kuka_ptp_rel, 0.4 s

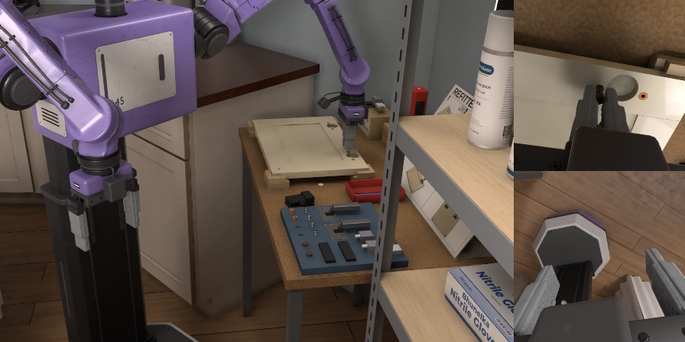R joints 166 28 5 140 118 44 -149, 340 -249 981, 0 0 -100, -1 -100 0, 94. L joints 156 51 -50 100 -11 -31 10, 265 621 849, 0 -1 -100, 77 -64 0, 9. Torso joints 785. Base. Camera 1145 -757 1548, -60 67 -44, 74 67 1

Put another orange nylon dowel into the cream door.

R: PTP_REL {A1 -0.02, A2 -0.11, A3 0.21, A4 0.02, A5 0.06, A6 0.04, A7 0.15}
L: PTP_REL {A1 -0.02, A2 0.34, A3 0.07, A4 -0.45, A5 0.18, A6 -0.53, A7 -0.09}
L: GRIP(6.3)
